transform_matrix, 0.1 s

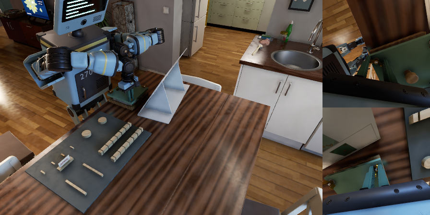R 429 -28 78, 0 0 -100, -1 -100 0, 10. L 269 102 77, 0 0 -100, 88 -47 0, 33. Base. Camera 1129 -713 780, -45 64 -63, 82 57 0
right matrix: 1.000 -0.011 -0.001 0.429 -0.011 -1.000 0.004 -0.028 -0.001 -0.004 -1.000 0.078; gripper: 0.010
left matrix: 0.469 0.883 0.003 0.269 0.883 -0.469 -0.004 0.102 -0.002 0.005 -1.000 0.077; gripper: 0.033
base: 0.000 0.000 0.000

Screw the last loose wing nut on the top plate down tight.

right matrix: 0.894 -0.448 -0.005 0.428 -0.448 -0.894 -0.002 -0.029 -0.004 0.004 -1.000 0.078; gripper: 0.008
left matrix: 0.798 0.602 -0.005 0.269 0.602 -0.798 0.001 0.102 -0.003 -0.004 -1.000 0.077; gripper: 0.029
